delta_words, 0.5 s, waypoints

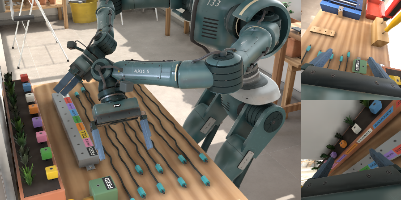R -286 561 1134, -66 62 -42, -5 52 85, 110. L -59 549 788, 27 71 -66, -93 0 -37, 110. Base. Camera 688, 0 46 89, 100 0 0

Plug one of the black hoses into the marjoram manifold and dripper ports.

R left 14 down 25 away 98 tipaway 17 cw 39 tipright 12 L down 1 B500500500
